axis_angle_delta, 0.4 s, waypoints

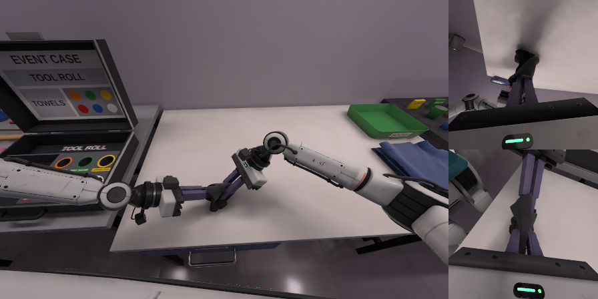R 387 37 868, -27 58 -77, 91 42 0, 15. L 371 69 903, 36 -78 -51, 74 58 -36, 8. Base. Head 5 48. Camera 149 7 1365, 67 6 -74, 9 -100 0

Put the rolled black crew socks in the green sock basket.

right position: 0.0 0.0 0.0; rotation: -0.62 0.69 -0.37 0.7; gripper: 1.2
left position: -0.3 0.8 0.6; rotation: 0.56 0.44 0.70 0.5; gripper: 0.9
base: 0.0 0.0 0.0
